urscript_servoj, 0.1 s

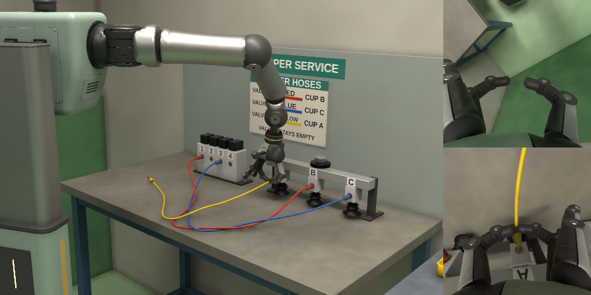R joints 90 76 -122 83 -54 9 32, 439 -560 68, 5 9 -99, 41 91 10, 1, tips 0 -11 129, 23 87 141, 0 8 131, -23 81 143. L joints 97 88 -98 128 -82 0 64, 382 400 232, 9 -8 -99, -40 91 -12, 21, tips 0 20 129, 23 -101 130, 0 -19 131, -23 -103 129. Torso joints 877. Base. Camera -1256 -940 645, 92 30 -25, 31 -95 0
servoj([1.5704, 1.3327, -2.1353, 1.4455, -0.9404, 0.1488, 0.5669]) # right
rq_move(253) # right
set_thumb([0.000, -0.011, 0.129]) # right
set_index([0.023, 0.087, 0.141]) # right
set_middle([0.000, 0.008, 0.131]) # right
set_ring([-0.023, 0.081, 0.143]) # right
servoj([1.7009, 1.5335, -1.7049, 2.2285, -1.4356, 0.0045, 1.1114]) # left
rq_move(212) # left
set_thumb([0.000, 0.020, 0.129]) # left
set_index([0.023, -0.101, 0.130]) # left
set_middle([0.000, -0.019, 0.131]) # left
set_ring([-0.023, -0.103, 0.129]) # left
set_torso([0.877])
set_base([0.000, 0.000, 0.0000])

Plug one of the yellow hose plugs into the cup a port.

servoj([1.5744, 1.3342, -2.1324, 1.4488, -0.9467, 0.1470, 0.5676]) # right
rq_move(255) # right
set_thumb([0.000, 0.007, 0.116]) # right
set_index([0.023, 0.089, 0.139]) # right
set_middle([0.000, -0.021, 0.107]) # right
set_ring([-0.023, 0.079, 0.144]) # right
set_index([0.023, -0.103, 0.129]) # left
set_middle([0.000, -0.018, 0.131]) # left
set_ring([-0.023, -0.102, 0.129]) # left
set_base([0.000, 0.000, 0.0003])
